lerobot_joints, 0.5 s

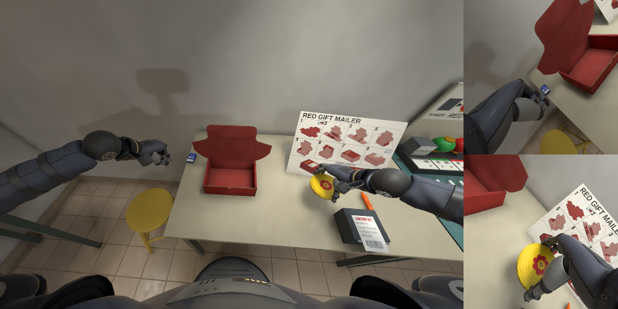R joints 39 90 -66 126 45 -37 46, 420 -358 909, 0 0 -100, 98 19 0, 96, tips 15 -14 122, 21 106 124, 4 107 124, -12 102 122, -28 101 104. L joints 46 71 -53 126 59 -60 30, 470 254 977, 0 0 -100, -92 40 0, 0, tips 34 -65 102, 21 -42 64, 5 -40 64, -10 -37 59, -22 -37 55. Torso joints 735. Base. Head 0 50. Camera 127 0 1442, 64 0 -77, 0 -100 0
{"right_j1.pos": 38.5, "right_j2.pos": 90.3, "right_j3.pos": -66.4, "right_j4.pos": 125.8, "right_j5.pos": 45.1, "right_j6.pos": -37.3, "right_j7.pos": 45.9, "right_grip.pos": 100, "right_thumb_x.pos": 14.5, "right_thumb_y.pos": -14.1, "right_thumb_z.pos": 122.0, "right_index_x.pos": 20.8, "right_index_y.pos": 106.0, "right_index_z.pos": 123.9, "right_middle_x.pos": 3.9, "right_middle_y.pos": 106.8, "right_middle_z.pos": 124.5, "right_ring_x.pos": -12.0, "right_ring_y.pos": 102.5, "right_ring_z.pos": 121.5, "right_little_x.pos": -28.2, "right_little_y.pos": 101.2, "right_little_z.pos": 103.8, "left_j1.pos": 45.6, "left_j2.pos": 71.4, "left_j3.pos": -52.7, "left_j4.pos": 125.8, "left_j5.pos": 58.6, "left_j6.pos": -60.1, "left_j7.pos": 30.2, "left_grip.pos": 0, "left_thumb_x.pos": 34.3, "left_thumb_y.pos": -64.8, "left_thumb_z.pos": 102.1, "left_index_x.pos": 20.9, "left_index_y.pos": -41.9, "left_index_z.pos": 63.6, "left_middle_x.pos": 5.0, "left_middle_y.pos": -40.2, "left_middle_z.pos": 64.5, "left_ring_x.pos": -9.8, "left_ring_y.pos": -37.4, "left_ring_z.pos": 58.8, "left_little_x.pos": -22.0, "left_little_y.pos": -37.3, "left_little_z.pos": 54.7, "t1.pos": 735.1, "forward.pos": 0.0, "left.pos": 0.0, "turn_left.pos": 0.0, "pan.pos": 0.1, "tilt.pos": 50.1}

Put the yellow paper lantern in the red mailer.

{"right_j1.pos": 46.7, "right_j2.pos": 74.4, "right_j3.pos": -68.4, "right_j4.pos": 124.1, "right_j5.pos": 54.4, "right_j6.pos": -44.6, "right_j7.pos": 24.9, "right_grip.pos": 93, "right_thumb_x.pos": 14.3, "right_thumb_y.pos": -3.8, "right_thumb_z.pos": 125.2, "right_index_x.pos": 20.8, "right_index_y.pos": 99.1, "right_index_z.pos": 125.8, "right_middle_x.pos": 3.9, "right_middle_y.pos": 100.9, "right_middle_z.pos": 125.5, "right_ring_x.pos": -11.4, "right_ring_y.pos": 101.0, "right_ring_z.pos": 121.7, "right_little_x.pos": -28.2, "right_little_y.pos": 97.2, "right_little_z.pos": 105.9, "left_j1.pos": 45.7, "left_j2.pos": 71.4, "left_j3.pos": -52.7, "left_j4.pos": 125.7, "left_j5.pos": 58.7, "left_j6.pos": -60.1, "left_j7.pos": 30.1, "left_grip.pos": 0, "left_thumb_x.pos": 33.3, "left_thumb_y.pos": -65.3, "left_thumb_z.pos": 101.5, "left_index_x.pos": 20.9, "left_index_y.pos": -41.7, "left_index_z.pos": 63.7, "left_middle_x.pos": 5.0, "left_middle_y.pos": -40.2, "left_middle_z.pos": 64.4, "left_ring_x.pos": -9.9, "left_ring_y.pos": -37.5, "left_ring_z.pos": 58.7, "left_little_x.pos": -21.3, "left_little_y.pos": -37.6, "left_little_z.pos": 54.7, "t1.pos": 734.4, "forward.pos": -0.1, "left.pos": 0.0, "turn_left.pos": 0.0, "pan.pos": 0.2, "tilt.pos": 50.0}
